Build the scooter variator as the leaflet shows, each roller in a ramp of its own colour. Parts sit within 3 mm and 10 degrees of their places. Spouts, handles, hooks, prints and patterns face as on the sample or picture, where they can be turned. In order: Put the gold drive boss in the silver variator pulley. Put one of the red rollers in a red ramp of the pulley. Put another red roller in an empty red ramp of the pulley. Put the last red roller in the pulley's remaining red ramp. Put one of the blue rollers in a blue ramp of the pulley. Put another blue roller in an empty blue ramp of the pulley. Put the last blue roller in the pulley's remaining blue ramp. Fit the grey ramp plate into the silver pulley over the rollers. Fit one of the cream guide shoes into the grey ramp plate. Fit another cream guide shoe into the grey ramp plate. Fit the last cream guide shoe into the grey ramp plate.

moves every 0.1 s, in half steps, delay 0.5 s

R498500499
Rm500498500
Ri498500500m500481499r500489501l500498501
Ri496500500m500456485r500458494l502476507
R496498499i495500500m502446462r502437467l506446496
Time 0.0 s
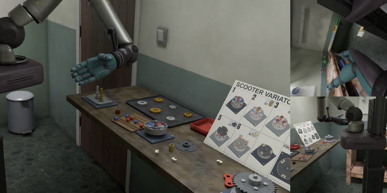C519 R460563498502484401408539492096t515488623i521606624m504606625r487607622l472604602e438495578

Rm502461457r503451448l507440468
Ri498500500m502484470l505463455
Rl501490466
Rm500499494
Rm500500496r500500498l500502495
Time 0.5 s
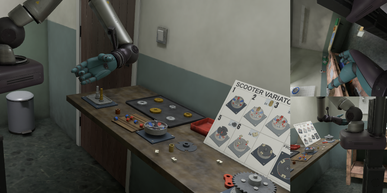C519 R460563498502484401408539492085t515488623i518605624m504570616r487575619l473587608e438495578

R496502499501500498500r500501496l501501497
R493514497504502495500r500501496
R483536494511504489500r500500498l500500499
R472564494518510479500r500500499
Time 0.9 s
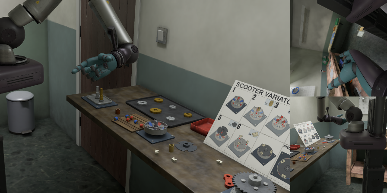C519 R460563498502484401408539492072t515488623i515605624m506544578r490539571l479538566e438495578

R461592496529516468500e510494463
R451620505535524458500e510492450
R442642519542532445500e509488437
R438660539543544435500e509488431
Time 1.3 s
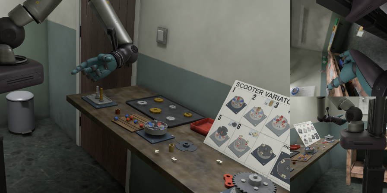C519 R459563498502485401409540492072t515488623i515606624m506544575r490540567l479539560e438495578

R441668561545558425500e506486421
R451668586546572417500e502486413
R468660610544588410500e496484407
R489642626541602408500e491484403
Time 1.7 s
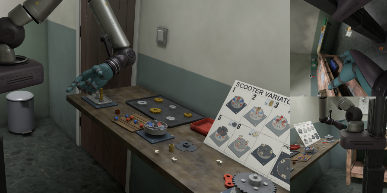C519 R453579498491500400417555507072t515488623i515606624m506544575r490540566l479539560e439494573

R515620636536618409500e485484398
R540592632531630411500e480484394
R565564618527640416500e473484394
R583534593522648423500e466484396
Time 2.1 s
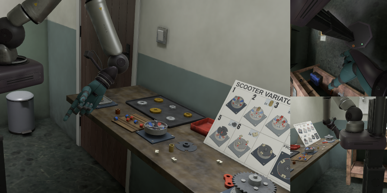C519 R443607508468531411452576544072t515488623i515606624m506544575r490540566l479539560e441493562

R592512562520650430500e462486401
R593492531516648440500
R585478500513644447500
R574470474510636455500
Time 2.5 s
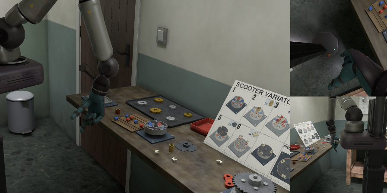C519 R445628531447567448527572565072t515488623i515606624m506544575r490540566l479539560e440491548

R555466455508626462500
R540466444506614468500e457494437
R524468441503598474500e459496444
R510474444503582480500e466496453
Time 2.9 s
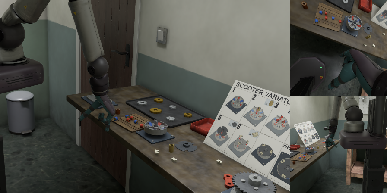C519 R459631543455589498587545522072t515488623i515606624m506544575r490540566l479539560e435489533

R503478452501564485500e474496467
R498484465500546489500
R498490478500528494500
hold
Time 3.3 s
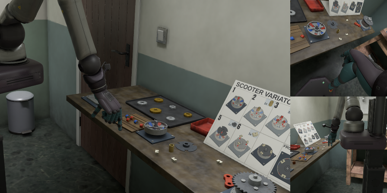C519 R469627539479595522590528467072t515488623i515606624m506544575r490540566l479539560e428487523

hold
R498498499500502500500
hold
hold
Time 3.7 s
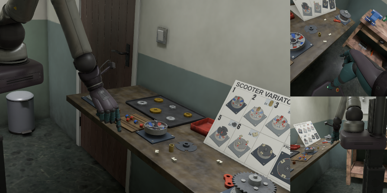C519 R471623530500596528572520433072t515488623i515606624m506544575r490540566l479539560e423486516

R499500502
B500498500
B498491500
B496479500
